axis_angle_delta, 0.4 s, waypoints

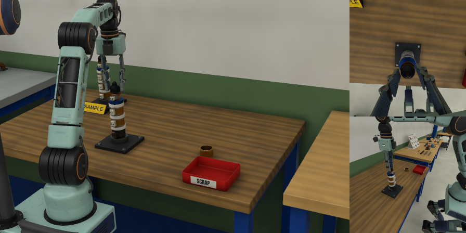R 548 162 243, 0 0 -100, 30 -95 0, 44. Base. Camera -905 -821 818, 82 42 -38, 44 -90 -4

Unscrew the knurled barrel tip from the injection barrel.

position: 0.0 0.0 -0.1; rotation: 0.00 0.00 -1.00 51.9
base: 0.0 0.0 0.0
